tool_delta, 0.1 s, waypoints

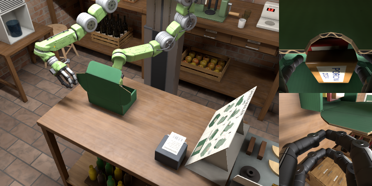R -380 927 1101, 64 62 -45, 56 -78 -27, 0, tips 18 -5 146, 18 6 146, -18 5 147, -18 -6 147. L -173 1047 1114, -22 92 -34, 85 1 -52, 82, tips 18 51 146, 18 -48 146, -18 -48 146, -18 48 147. Base. Camera 1071, 0 67 74, 100 1 0

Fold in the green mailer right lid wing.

R522500507499500502500t500505498i500492497m500491496r500510496 L509503512500501501499t501499501i500500501m500500500r500499501 B500500500
